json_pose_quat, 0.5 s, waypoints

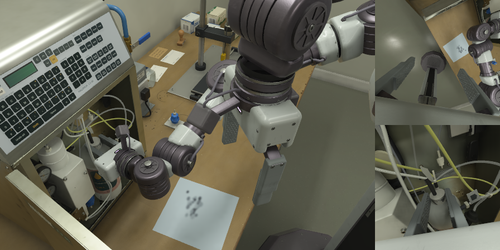R 751 -300 224, 54 -82 -19, -84 -54 -1, 33. L 511 45 466, 0 0 -100, 0 -100 0, 104. Camera 673 290 817, -21 -69 -70, -96 28 1
{"right": {"position": [0.751, -0.300, 0.224], "rotation": [0.300, 0.676, -0.371, 0.561], "gripper": 0.033}, "left": {"position": [0.511, 0.045, 0.466], "rotation": [0.000, 1.000, 0.000, 0.000], "gripper": 0.104}}

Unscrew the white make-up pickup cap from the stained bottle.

{"right": {"position": [0.753, -0.301, 0.219], "rotation": [0.128, 0.757, -0.161, 0.620], "gripper": 0.000}, "left": {"position": [0.513, 0.042, 0.465], "rotation": [-0.001, 1.000, 0.000, 0.000]}}
